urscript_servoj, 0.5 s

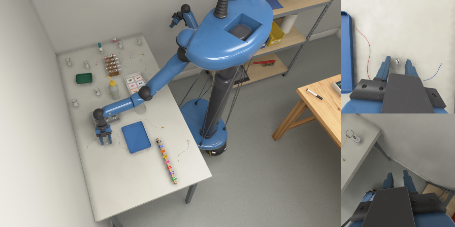R joints 6 14 121 7 -106 -18, 559 -242 156, 48 7 -87, 24 -97 6, 30. L joints 67 43 48 -24 -85 76, 232 816 21, -34 25 -91, 61 79 -1, 42. Torso joints 632. Base. Camera -542 1153 1616, 32 -42 -85, -76 -65 3
servoj([0.1119, 0.2403, 2.1147, 0.1281, -1.8565, -0.3061]) # right
rq_move(174) # right
servoj([1.1752, 0.7442, 0.8450, -0.4210, -1.4890, 1.3211]) # left
rq_move(140) # left
set_torso([0.632])
set_base([0.000, 0.000, 0.0000])

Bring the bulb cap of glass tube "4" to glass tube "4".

servoj([1.1749, 0.7458, 0.8431, -0.4215, -1.4891, 1.3219]) # left
rq_move(255) # left
set_base([0.000, 0.000, -0.0004])
